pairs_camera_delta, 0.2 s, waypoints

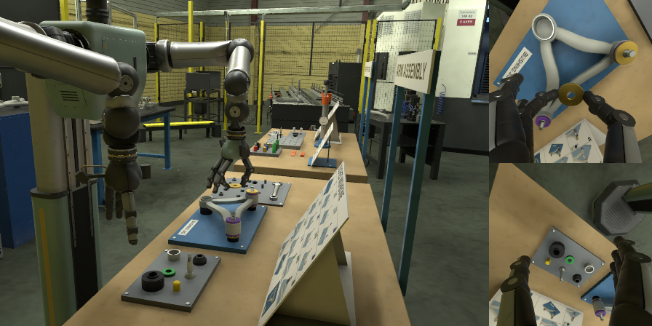R -265 135 871, -4 97 25, -47 -24 85, 126, tips 0 -75 145, 23 74 147, 0 74 147, -23 74 147. L -30 66 1244, -3 97 26, 89 -9 45, 36, tips 0 28 144, 23 -78 144, 0 -25 146, -23 -78 145. Base. Camera 499, 3 -97 -24

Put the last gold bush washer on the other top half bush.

R: position x=+0 y=+0 z=+0 index index_x=+0 index_y=+0 index_z=+0 middle middle_x=+0 middle_y=+0 middle_z=+0 ring ring_x=+0 ring_y=+0 ring_z=+0 | L: position x=+2 y=+5 z=-53 rotation rx=-0.2 ry=+0.1 rz=-0.6 grip=-14 thumb thumb_x=+0 thumb_y=-8 thumb_z=-2 index index_x=+0 index_y=+0 index_z=+0 middle middle_x=+0 middle_y=+11 middle_z=-3 ring ring_x=+0 ring_y=+0 ring_z=+0 | base forward=+0 left=+0 turn_left=+0.0
